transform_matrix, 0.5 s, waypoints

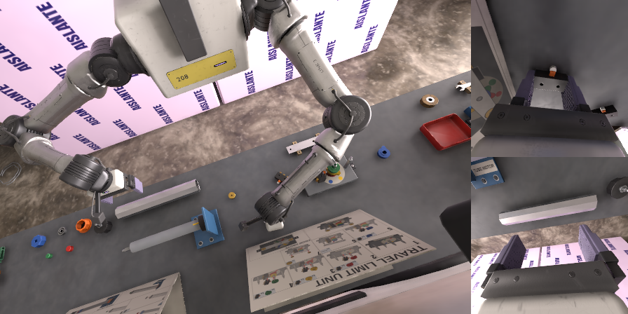R 315 -371 223, 0 0 -100, 0 -100 0, 94. L 510 55 16, 0 0 -100, -99 12 0, 48. Base. Camera 659 24 851, -46 -3 -89, 28 94 -18
right matrix: 1.000 0.000 0.000 0.315 0.000 -1.000 0.000 -0.371 0.000 0.000 -1.000 0.223; gripper: 0.094
left matrix: -0.119 -0.993 0.002 0.510 -0.993 0.119 0.001 0.055 -0.002 -0.002 -1.000 0.016; gripper: 0.048
base: 0.000 0.000 0.000

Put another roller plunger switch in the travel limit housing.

right matrix: 1.000 0.000 0.000 0.316 0.000 -1.000 -0.001 -0.371 0.000 0.001 -1.000 0.223
left matrix: 0.022 -1.000 0.002 0.505 -1.000 -0.022 0.001 0.065 -0.001 -0.002 -1.000 0.052; gripper: 0.039
base: 0.000 0.000 0.001
